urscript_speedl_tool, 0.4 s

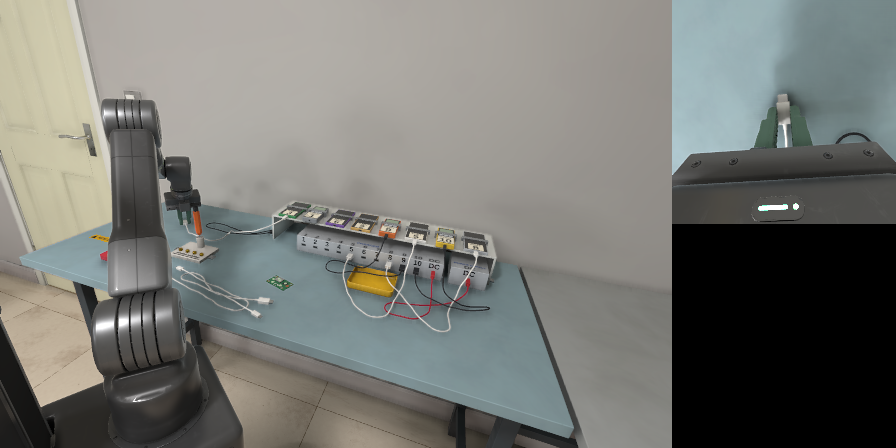R -532 489 1093, -16 95 28, 86 0 52, 15. Base. Camera 505, 2 40 92, 100 -5 0

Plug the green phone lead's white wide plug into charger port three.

speedl(in_tool([0.015, 0.014, -0.079, 0.00, -0.01, 0.02]), a=5)
rq_move(237)
set_base([0.000, 0.000, 0.000])
